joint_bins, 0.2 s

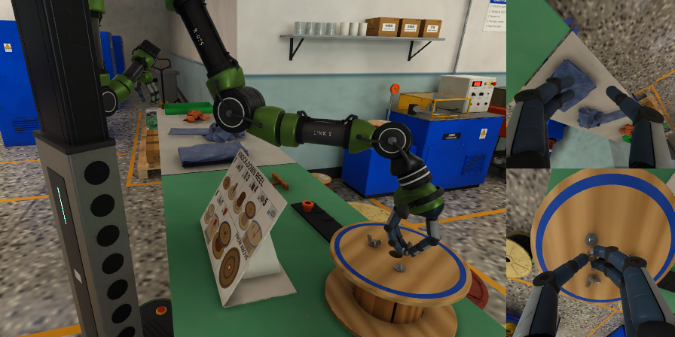R joints 72 21 70 -14 -53 -158, 236 -780 990, 0 0 -100, 0 100 0, 5, tips 0 -12 145, 12 11 147, -12 9 147. L joints 22 -11 134 -43 -97 -111, 365 421 1157, 21 15 -97, -20 97 11, 46, tips 0 32 146, 12 -31 146, -12 -31 146. Torso joints 843. Base. Camera -415 -905 1385, 70 61 -36, 66 -75 1

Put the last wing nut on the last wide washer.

128 128 127 128 128 128 0 128 128 128 128 128 128 128 128 128 128 128 128 128 128 128 93 128 128 128 128 128 128 128 128 128 128 128 128 128
